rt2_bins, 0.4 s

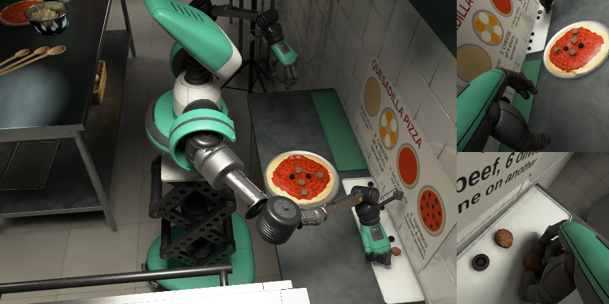R 545 -419 0, 13 4 -99, 17 -99 -2, 14, tips 17 24 107, 18 64 108, 7 43 71, -10 40 63, -21 39 57. L 330 190 236, 1 1 -100, -59 81 0, 62, tips 15 -8 124, 24 -85 125, 6 -86 125, -9 -40 66, -21 -39 59. Base. Camera 32 -1015 1162, 6 68 -73, 100 -9 -1

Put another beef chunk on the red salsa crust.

0 126 130 143 128 128 128 224 128 128 128 128 128 128 128 128 127 128 129 128 128 129 127 128 128 128 128 128 128 91 128 128 128 128 128 128 128 128 128 128 128 128 128 128 128 128 128 128
